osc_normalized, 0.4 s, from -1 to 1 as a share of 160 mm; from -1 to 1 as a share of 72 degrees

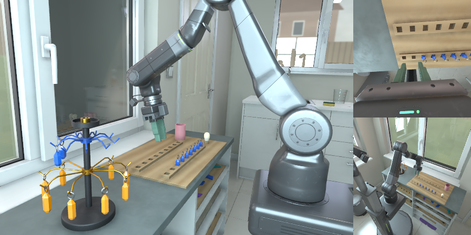R 506 -73 136, -26 1 -97, -3 -100 0, 32. Base. Camera 153 710 381, 34 -92 -19, -93 -36 3

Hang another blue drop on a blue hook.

[-0.187, -0.281, -0.257, 0.003, -0.001, -0.020, 0.41, 0.000, 0.000, 0.000]
